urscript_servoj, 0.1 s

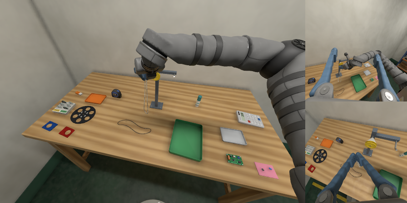R joints 103 24 -87 112 -150 101 47, 584 -3 335, 67 12 -74, 18 -98 1, 0. L joints 90 43 -9 139 -125 103 18, 334 118 668, 66 -74 -7, -74 -67 2, 124. Camera 102 -5 631, 72 -5 -69, -6 -100 0
servoj([1.7926, 0.4240, -1.5239, 1.9535, -2.6097, 1.7692, 0.8246]) # right
rq_move(255) # right
servoj([1.5699, 0.7552, -0.1557, 2.4239, -2.1826, 1.8056, 0.3100]) # left
rq_move(0) # left

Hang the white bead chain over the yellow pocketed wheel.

servoj([1.8239, 0.3952, -1.5547, 1.8580, -2.6043, 1.7695, 0.8456]) # right
servoj([1.5690, 0.7547, -0.1548, 2.4238, -2.1820, 1.8049, 0.3096]) # left
